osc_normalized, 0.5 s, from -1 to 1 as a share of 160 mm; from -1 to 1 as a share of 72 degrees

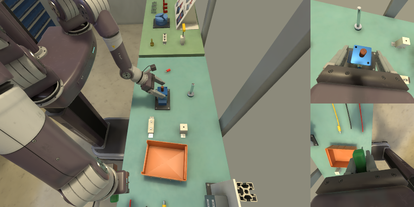R 336 -462 1093, 0 0 -100, -99 -13 0, 24. L 461 16 951, 74 1 -67, 0 -100 -1, 80. Base. Camera 479 -482 1602, -7 53 -85, 100 4 -6

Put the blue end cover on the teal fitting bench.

[-0.002, 0.001, 0.001, 0.000, 0.000, 0.000, 1.00, 0.011, 0.001, -0.011, 0.000, 0.000, 0.000, 0.15, 0.000, 0.000, 0.000]
